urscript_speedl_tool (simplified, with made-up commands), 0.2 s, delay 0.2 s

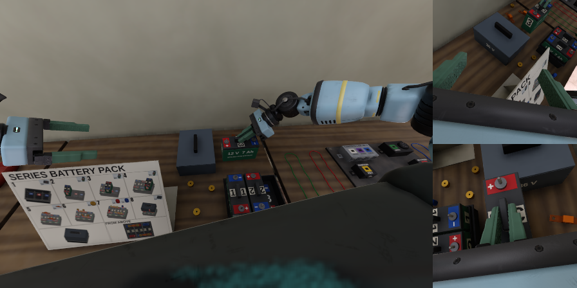R 101 431 407, -70 72 -6, -10 -1 99, 12. L -340 279 256, 64 57 51, 62 1 -79, 110. Base. Camera 614, 0 75 66, 100 0 0

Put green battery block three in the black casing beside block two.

right: speedl(in_tool([0.000, 0.000, 0.000, 0.00, 0.00, 0.00]), a=5)
right: rq_move(255)
left: speedl(in_tool([0.000, 0.000, 0.000, 0.00, 0.00, 0.00]), a=5)
left: rq_move(0)
set_base([0.000, 0.000, 0.00])
